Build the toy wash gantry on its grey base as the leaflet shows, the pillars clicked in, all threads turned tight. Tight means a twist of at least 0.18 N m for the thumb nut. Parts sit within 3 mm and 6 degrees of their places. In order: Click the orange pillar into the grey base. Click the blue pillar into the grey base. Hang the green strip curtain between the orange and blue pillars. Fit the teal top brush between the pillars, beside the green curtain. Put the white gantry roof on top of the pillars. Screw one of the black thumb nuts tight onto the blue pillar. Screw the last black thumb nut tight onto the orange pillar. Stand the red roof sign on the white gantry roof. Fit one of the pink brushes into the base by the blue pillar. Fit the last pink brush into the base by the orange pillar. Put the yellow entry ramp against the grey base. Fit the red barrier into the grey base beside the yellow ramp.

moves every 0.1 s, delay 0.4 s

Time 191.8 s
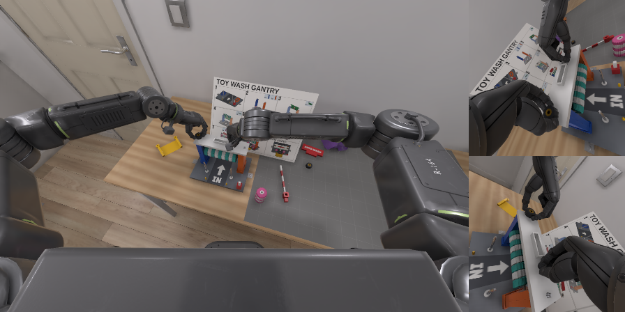C556 R499613339500600500451500587000t512536604i520542605m505541604r492536547l482535543e585563306 L464612349499600499407499462019t514478604i520446605m505446605r491464547l481465543e392556290 E500556

L500501500500523500500
L500501500500513500500
hold
hold
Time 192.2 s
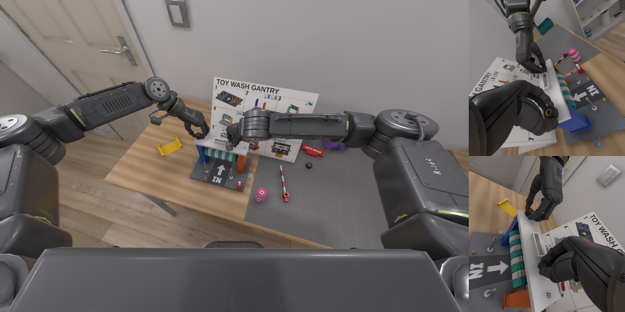C556 R499613338500600500451500587000t512536604i520542605m505541604r492536547l482535543e585563306 L465612348500600499401500512020t513478604i520446605m506446605r491464547l481465543e398559296 E500556

hold
hold
hold
L499501501
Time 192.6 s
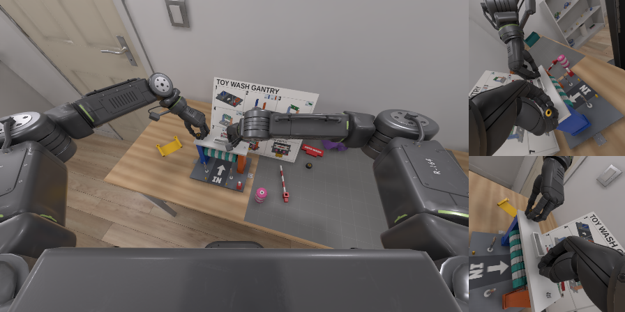C556 R499613338500600500451500587000t512536604i520542605m505541604r492536547l482535543e585563306 L465612348500600500403500523020t513478604i520446605m506446605r491464547l481465543e400560297 E500556

L499502502
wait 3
L502501500500501501500t500493498i499504499m500503499
L505499500500500501500t500499500i500501500m500501500
R501510501 L508499503500495500500t500501500i500499500m500499500
L510499507500490500500t500501500i500498500m500498500
L510500509500488500500i500497500m500496500
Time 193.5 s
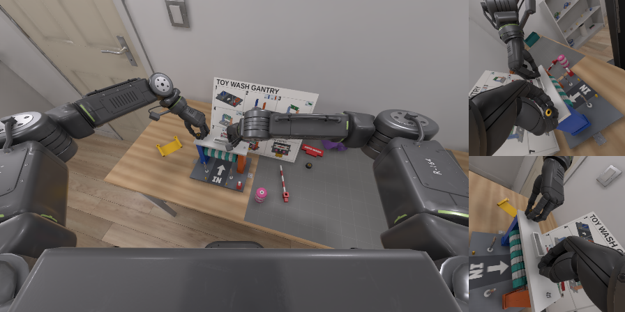C556 R499613339500600500451500587000t512536604i520542605m505541604r492536547l482535543e585564306 L465612349500600500403500523020t513478604i520446605m506446605r491464547l481465543e401560298 E500556

L509500508500489500500t499499499i500496500m500496500
L508500506500490500500t499497499
L508500504500491500500t499496499
L508500503500491499500t499494499e499495500
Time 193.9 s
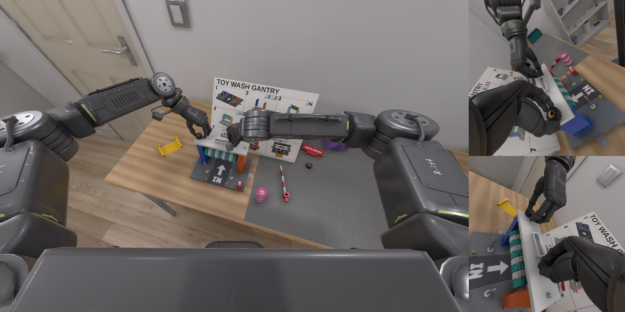C556 R499613339500600500451500587000t512536604i520542605m505541604r492536547l482535543e585563306 L467612350499600499401499515028t514485605i520445605m506444605r491464547l481465543e402559298 E500556

L508499502501492499500t500493499e498496499
L508499501501492500500t501492499e498496499
L507500499500491500500t502491499e498498499
L507500498500491500500t503491499e497498498
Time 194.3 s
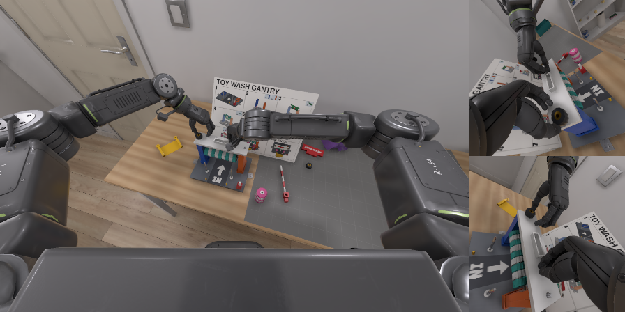C556 R499613339500600500451500587000t512536604i520542605m505541604r492536547l482535543e585563306 L469612352499600499400499505033t512487604i520442605m506441605r491464547l481465543e402559298 E500556

L506500498500491499500t505491499e496496498
L505500497500491500500t507494500e496496498
L504500496500491500500t508496500
L503500495500491500500t508499501
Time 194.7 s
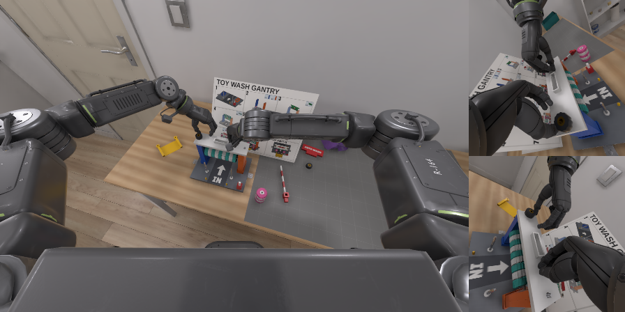C556 R499614338500600500451500587000t513536604i520542605m505541604r492536547l482535543e585564306 L471612352499600500400499494029t508482604i520442605m506441605r491464547l481465543e401558298 E500556

R500509500 L502500494500491500500t508502501
L500501495500491500500t507505501
L499501495500491499500t505507502
L497501495500491499500t503509502
